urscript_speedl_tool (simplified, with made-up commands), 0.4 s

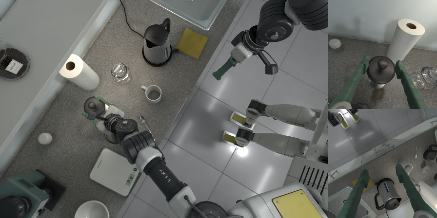R 216 683 244, -19 98 -12, -72 -22 -66, 71. L -290 819 126, -69 58 44, 54 0 84, 69. Camera 1012, 0 99 14, 100 0 0

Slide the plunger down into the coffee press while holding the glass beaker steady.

right: speedl(in_tool([-0.113, 0.095, 0.081, -0.63, 0.03, 0.99]), a=5)
right: rq_move(110)
left: speedl(in_tool([-0.001, 0.003, 0.040, -0.01, 0.00, 0.00]), a=5)
left: rq_move(245)
